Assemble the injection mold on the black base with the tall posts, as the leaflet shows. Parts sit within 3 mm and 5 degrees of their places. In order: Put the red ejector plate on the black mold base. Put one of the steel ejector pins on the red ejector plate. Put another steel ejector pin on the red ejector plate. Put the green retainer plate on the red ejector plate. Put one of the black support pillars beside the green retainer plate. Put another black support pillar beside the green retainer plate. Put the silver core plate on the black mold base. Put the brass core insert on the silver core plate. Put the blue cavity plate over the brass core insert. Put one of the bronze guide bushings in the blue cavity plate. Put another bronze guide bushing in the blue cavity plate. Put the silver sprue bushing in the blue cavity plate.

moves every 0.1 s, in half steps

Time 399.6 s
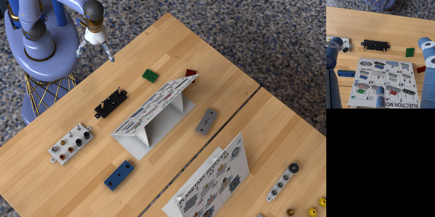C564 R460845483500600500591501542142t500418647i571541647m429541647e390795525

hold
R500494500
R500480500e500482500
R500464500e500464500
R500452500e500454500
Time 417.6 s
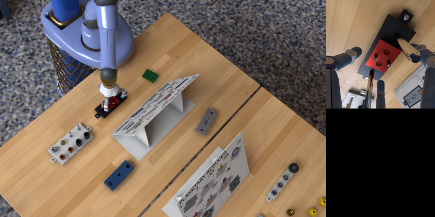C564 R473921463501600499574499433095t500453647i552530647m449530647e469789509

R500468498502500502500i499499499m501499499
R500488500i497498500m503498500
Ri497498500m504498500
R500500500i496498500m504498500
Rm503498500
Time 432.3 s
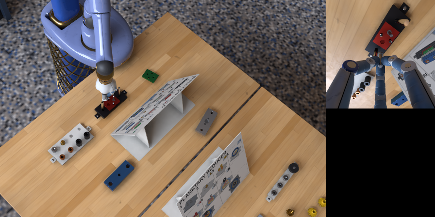C564 R470900457499600500579500439003t500490646i508505646m493504646e461784517

R505580507
R502558502
R500534502
hold
Rt500508495i489492493m510495494
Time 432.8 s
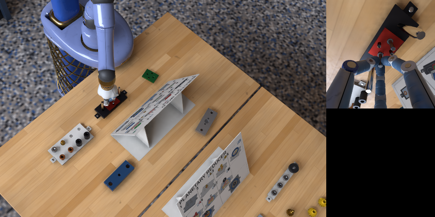C564 R471917459499600500579501439003t500490646i508505646m493504646e466788508

Rt500507497i491494495m507496496
hold
R500502498
R502504498t500507496
R502506498502500498500
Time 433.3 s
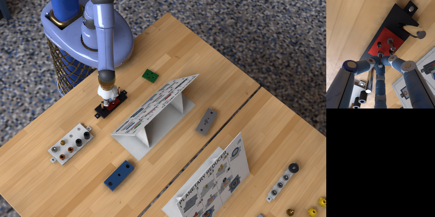C564 R471917459500600500579500439003t500490646i509505647m492504646e466789508

R502506500
R500508500500500500500
R500508500
R500508500
R500506500
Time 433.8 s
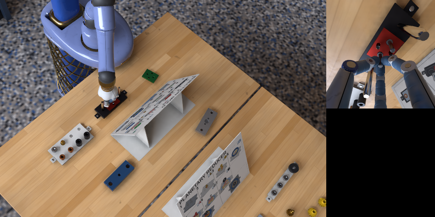C564 R472919459500600501579501439003t500490646i509505647m492504646e466790506

hold
hold
R498500500
hold
R500500500
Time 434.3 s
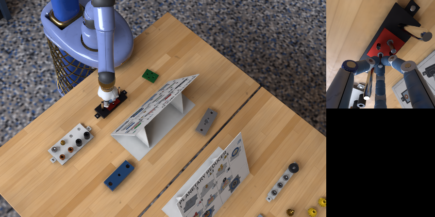C564 R471920459500600501579500439003t500490646i509505646m492504646e466790505

Rt500504498i495496497m504498498
Rt500499500i499500500m501500500
Ri501501500m499500500
Rt500499500i502501500m499501500
R500498500t500498500m498501500
R500496500t500497500i502501500m497502500
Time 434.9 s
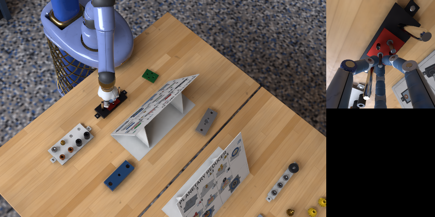C564 R471919459500600501579500439008t500487646i510506647m491505646e466790506

R500484500t500491500i508504500m492505500
R500464500t500487500i512507500m487508500
R507438507t500483500i515509500m484509500
R521414519t500482500i516510500m483510500
R541416540t500482500i517510500m484510500
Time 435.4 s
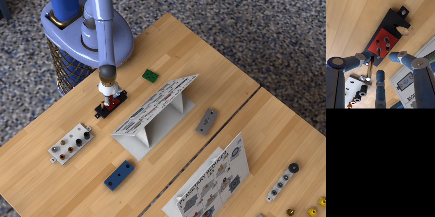C564 R473907460500600500579500439046t500468646i526515647m474515646e463785516

R564442560t500482500i517509500m484510500
R580478574502502500500t500483500i516509500m484509500
R585508579502508500500t500487500i513507500m487507500
R578524574502524500500t500493500
R566528562502548500500
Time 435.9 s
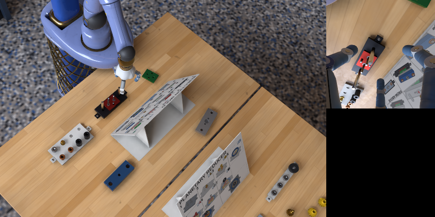C564 R493902478499600500574500433094t500444647i547527647m453527647e462782528

R557530553500564500500
R553530550500570498500m499501500
R553530550500570498500
R551530550500568498500
R553532550500568498500
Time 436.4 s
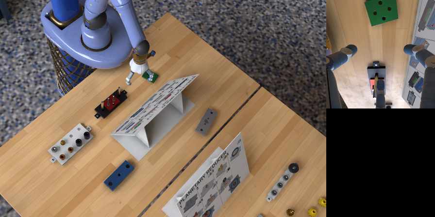C564 R508910491499600499522500402096t500444647i549528647m451528647e470783527

R553532550500570498500e551512508
R552532548500568498500e553514512
R550532546500566498500
R543526539500556498500
R532520529500542498500
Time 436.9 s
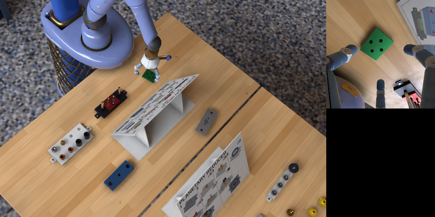C564 R521918504499600499463499407097t500444647i549528647m451528647e484787530

R518512517500526498500
R507504507
R502500502502502500500
hold
hold
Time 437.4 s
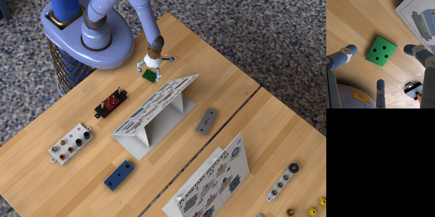C564 R524920506499600500452500412097t500444647i549528647m451528647e486788531

R498514502
R496530501
R498542502500502498500
R498544500
R498536500500500500500
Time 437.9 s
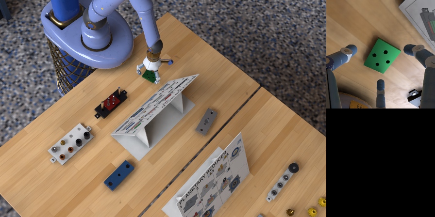C564 R523927506500600500451500413097t500444647i549528647m451528647e492792528

R500524500
R500512502
hold
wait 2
Rt500503500i498499500m502499500
Rt500505500i496498500m504497500
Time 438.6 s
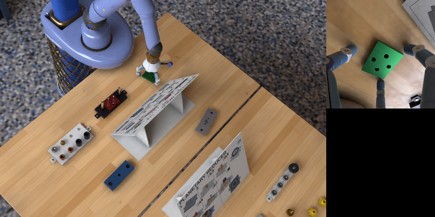C564 R523931506500600500452500412097t500444647i549528647m451528647e495794527

hold
Rt500503500i496498500m504497500
Rt500503500i496498500m504498500
Rt500504500i496498500m505498500
Rt500505500i496498500m505498500
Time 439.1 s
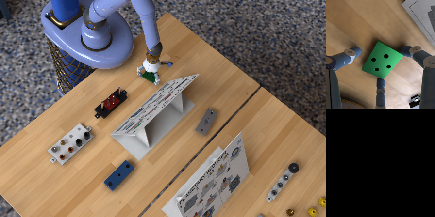C564 R523931506500600500452500412083t500451647i544525647m457524647e495794526

Rt500505500i500501500m501500500
Rt500505500i500501500m500501500
Rt500505500
Rt500505500
Rt500505500
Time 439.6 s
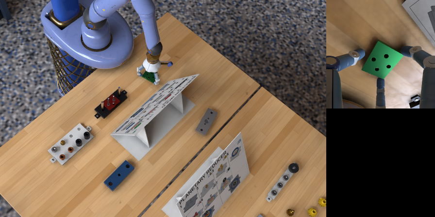C564 R523931506500600500452500412078t500459647i544525647m457525647e495794527

Rt500505500
Rt500505500
Rt500505500
Rt500505500
Rt500505500
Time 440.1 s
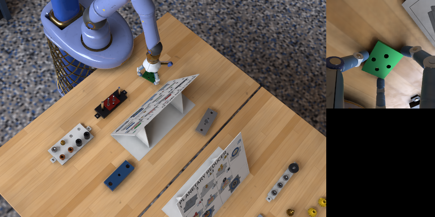C564 R523931506500600500452500412073t500466647i544525647m457525647e495794526

Rt500505500
Rt500502500i497498500m503498500
Rt500505498i490494499m510493499
Rt500510496i483490497m517490497
Rt500512495i481490496m519490496
Rt500511496
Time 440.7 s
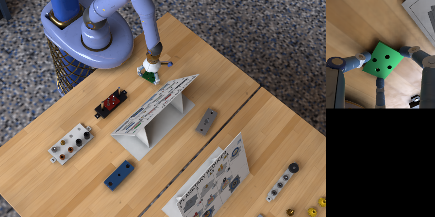C564 R523931506500600500452500412066t500472645i542523646m459522646e495794526

Rm518492496
Rt500506498i481494497m519494496
Ri481495497m520495496
hold
Ri480495497m520496496
R500496500i480496497
R500482498t500505499
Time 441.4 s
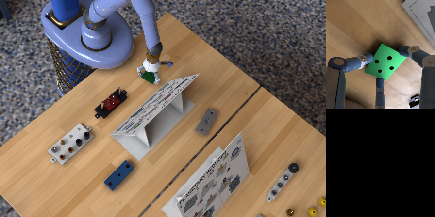C564 R523930506500600500452500412063t500475644i542522646m460522646e495794527

R497466495500496500500t500504499
R484450487500480500500i480496497m519496497
R469438475500462500500
R459436464500446500500i479496497m520497497
R452442457500436500500t500503499i479496496m521496496
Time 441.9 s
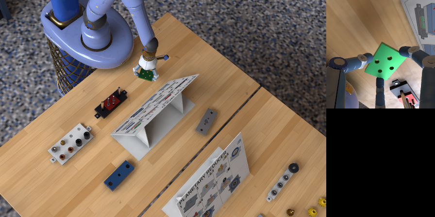C564 R516916500501600500481500402063t500475645i542523646m459522646e481786528

R448450454500430502500m521496496
R446456452500428502500i480496497m520497496
R446460452500430502500t500502499i480497497
R446464452500430500500
R448466452500430500500i479497496
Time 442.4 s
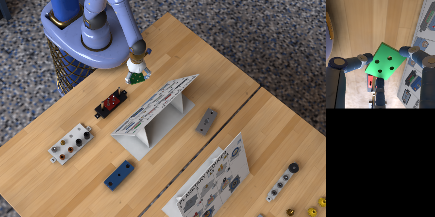C564 R504906489501600501538500407063t500475645i542523646m459522646e466782529

R446466452498432502500m521497496
R441468445498442502500t500501500
R432472438500456502500i480497497
R420484428500476502500m521498496
R414502423
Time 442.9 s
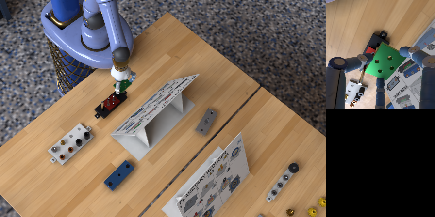C564 R484899472501600501575500434064t500475645i542523646m460523646e459781529

R425536432t500501500i479498497
R447562450i479498496
R472562472
R489546490t500506497i483491497m516491497
R498526500
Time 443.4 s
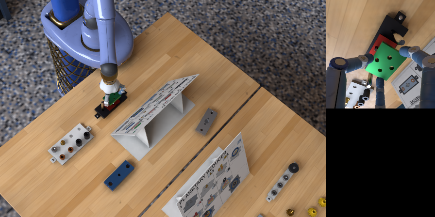C564 R474911463500600501575501434062t500477644i542523646m459522646e465785515

Rt500504498
R500500500
hold
hold
R500502498505500507500
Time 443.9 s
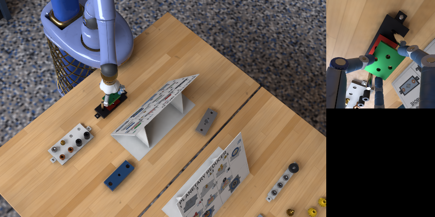C564 R474912463499600500575501434059t500479643i542519646m459519646e465786514

R498504498508498513500
R500508498506498511500
R500510500
R498510502
R500510500
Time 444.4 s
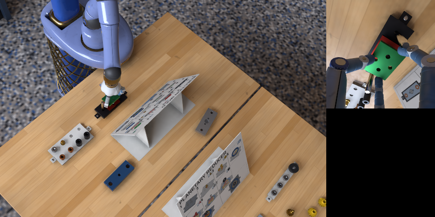C564 R473914463493600504575508435059t500479643i542519646m459519646e469788511

R500510500
R500510500
R500510500
R500510500
R500510500
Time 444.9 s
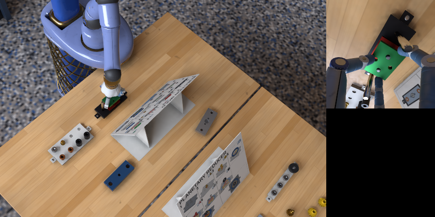C564 R473917463493600504575508435059t500479643i542519646m459519646e470789509

R500510500
R500510500
R500508500m517496497
R500508500
R500510500
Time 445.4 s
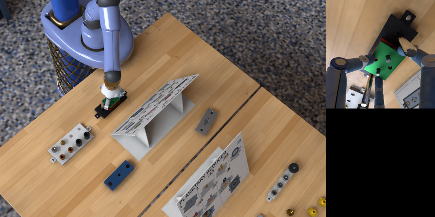C564 R473920463493600504575508435059t500479643i542519646m459519646e471790507

R500510500
R500510500i483496497
R500510500
R500510500
R500510500
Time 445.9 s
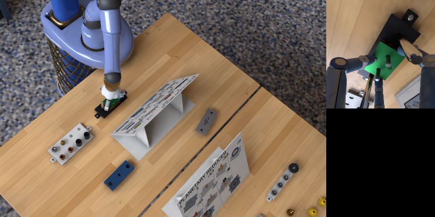C564 R473923463493600504575508435059t500479643i542519646m459519646e472791505

R500510500
R500508500
R500506500
hold
R500498500
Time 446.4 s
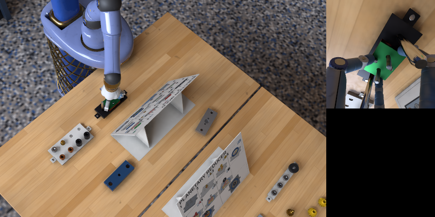C564 R473924463493600504575508435059t500479643i542519646m459519646e472792503

hold
Rt500503499
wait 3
R502500498
hold
R502502498
R500504500
R500504500
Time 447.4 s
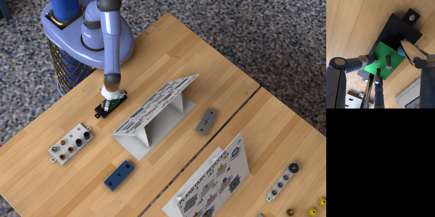C564 R473924463493600504575508435059t500479643i542519646m459519646e472792503

R502504498
Rm517495497
hold
hold
R500500500500500500500
hold
hold
Ri484495497
R500500500
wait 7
R500502500i485495497m515495497
R502504498t500501500i493498499m507498499
Rt500499500i500500501m499500500
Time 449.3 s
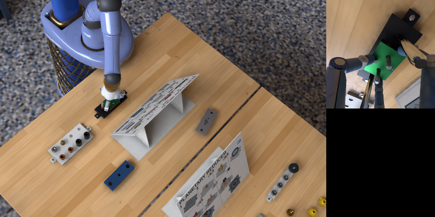C564 R473924463493600505575508435059t500478643i542519646m459518646e472792503

Rt500499500i501501500m499501500
R500502500t500498500i501501500m499501500
R500496500t500497501i501501500m499502500
R500478500t500495501i503502500m497503500
R500460500498500498500t500481503i507507500m493507500
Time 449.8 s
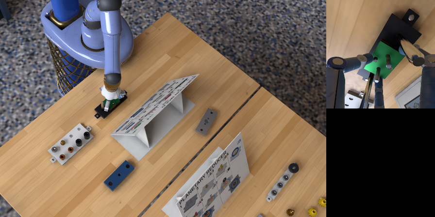C564 R473924463493600505575509435064t500476643i544520647m457520646e472791505

R500448500493500491500t500473503i510510500m490509500
R498448500492500487500t500477502
R498466502493500491500t500487501i503504500m497504500
Rt500494500i499501500m501501500
Ri497499500m503500500
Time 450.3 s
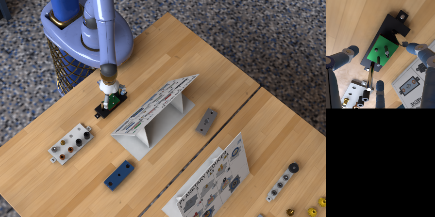C564 R473913463500600499576500435100t500446647i553530647m448529647e465786514

Ri496498500m504499500
R498500498t500502500i498499500m502499500
R492500483502496500500t500508500i495497500m506497500
R483500465502490500500t500509500i491495500m510494500
R469500437500482500500t500507500i490494500m510494500
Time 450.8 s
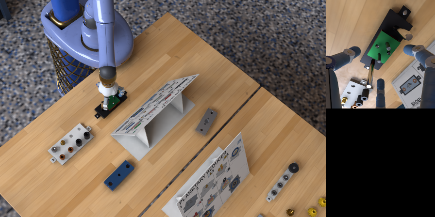C564 R472913459500600500578501437086t500452646i547527647m455526647e465787511

R456500415498476500500t500508500i490494500m510494500
R446500399500470500500t500511500i490494500m510494500
R443500391500468500500t500511500i489494500m510494500
R442504388498468500500t500512500i489494500m511494500
R443510391498468500500t500505500i490494500m506497500
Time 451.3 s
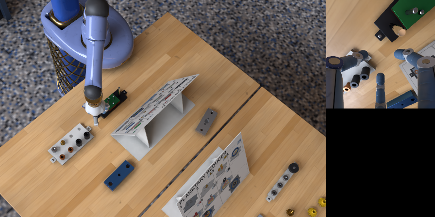C564 R458913433500600501592500460052t500467646i531518647m470517647e461796494

R450528402498472502500t500505500i495497500m505497500
R457544419498478502500t500501500i499500500m501499500
R475548452498486500500t500505499i495497498m506497498
R490540482t500502500i498499500m502499500
R500524498t500504499i494497498m505497498
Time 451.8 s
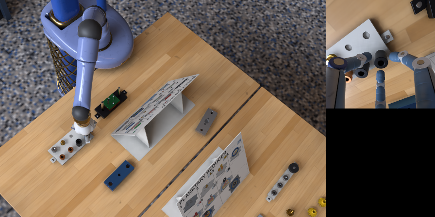C564 R448922417500600502597500476039t500473646i524514646m476514646e455808479

R502508500t500499501i501500501m499500501
Ri501501501
Ri502501501m498501501
Rt500503500i498499500m502499500
Rt500506500i495497500m504498500
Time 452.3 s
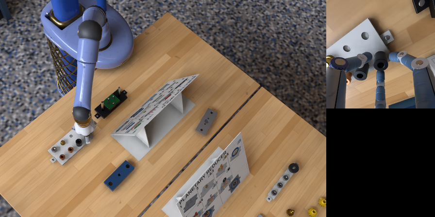C564 R449924416500600501597500476036t500474647i523513647m477513646e456808478

Rm504498500
Rt500505500i496497500m504498500
Rt500505500i495497500m504498500
Rt500505500i495497500m504498500
Rt500502499i498499499m501499499
